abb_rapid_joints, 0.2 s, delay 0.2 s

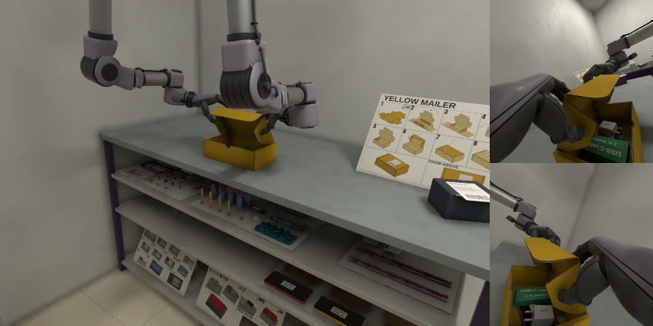R joints -8 7 95 86 -64 -71, 392 -79 149, 12 68 -72, 53 57 63, 53, tips 15 13 125, 24 82 126, 5 81 125, -14 81 122, -35 81 109. L joints -8 10 94 89 -64 -71, 394 95 150, 12 -69 -72, -52 57 -63, 52, tips 15 -13 124, 24 -81 125, 5 -80 125, -14 -81 121, -35 -81 110. Torso joints 647. Base. Camera -555 -666 406, 77 53 -34, 58 -82 3
T_ROB_R: MoveAbsJ [-8.3,7.2,95.4,85.9,-64.1,-70.6], vmax, fine, tool0;
T_ROB_R: g_MoveTo 52.7;
T_ROB_R: Set_thumb [15.2,13.5,124.9];
T_ROB_R: Set_index [23.6,81.5,125.6];
T_ROB_R: Set_middle [5.0,80.8,124.7];
T_ROB_R: Set_ring [-13.8,80.9,121.8];
T_ROB_R: Set_little [-35.2,80.8,109.2];
T_ROB_L: MoveAbsJ [-7.5,9.9,94.2,89.2,-64.5,-71.5], vmax, fine, tool0;
T_ROB_L: g_MoveTo 52.4;
T_ROB_L: Set_thumb [15.1,-13.3,124.2];
T_ROB_L: Set_index [23.6,-81.1,125.4];
T_ROB_L: Set_middle [5.0,-80.3,125.1];
T_ROB_L: Set_ring [-13.8,-80.7,121.3];
T_ROB_L: Set_little [-35.2,-81.2,109.7];
Set_torso [646.6];
Set_base [0.0,0.0,0.0];

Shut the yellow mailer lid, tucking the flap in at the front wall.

T_ROB_R: MoveAbsJ [-8.1,9.2,85.2,100.9,-67.3,-98.1], vmax, fine, tool0;
T_ROB_R: g_MoveTo 51.0;
T_ROB_R: Set_thumb [15.5,13.8,124.5];
T_ROB_R: Set_index [23.6,80.0,126.1];
T_ROB_R: Set_ring [-13.5,80.9,121.8];
T_ROB_R: Set_little [-35.1,80.9,109.2];
T_ROB_L: MoveAbsJ [-7.3,11.4,83.6,103.6,-68.4,-98.6], vmax, fine, tool0;
T_ROB_L: g_MoveTo 50.7;
T_ROB_L: Set_thumb [15.4,-13.8,124.2];
T_ROB_L: Set_index [23.3,-79.7,125.2];
T_ROB_L: Set_middle [5.0,-79.9,125.0];
T_ROB_L: Set_ring [-13.8,-80.8,121.3];
T_ROB_L: Set_little [-35.2,-81.3,109.7];
